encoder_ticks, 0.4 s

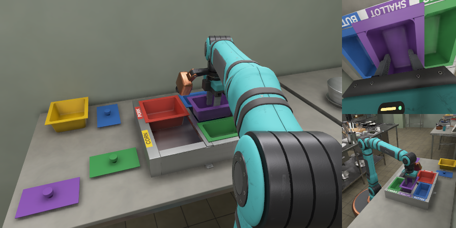R joints 19 -3 100 0 84 -108, 592 -187 115, 0 0 -100, -100 3 0, 49. Camera -59 189 585, 79 -25 -57, -31 -95 -1
2269,2011,3182,2048,2999,821,49

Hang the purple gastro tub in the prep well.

2269,2014,3231,2048,2946,821,60
